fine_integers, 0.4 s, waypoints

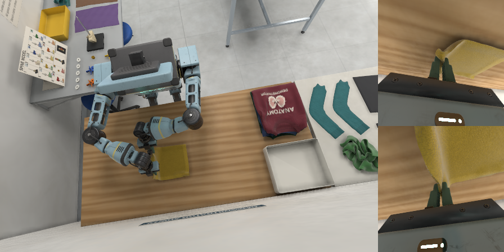R 612 -88 71, 25 2 -97, -1 100 2, 7. L 472 -88 71, 43 3 -90, 0 100 3, 8. Base. Camera 766 212 1270, -33 -3 -94, 16 98 -9
61197,-8827,7063,-128,28852,343,732,47242,-8779,7117,165,26970,458,820,0,0,0

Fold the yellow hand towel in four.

61258,-6431,9354,-246,28843,-516,673,47271,-6350,9357,18,26931,-316,440,8,5,3
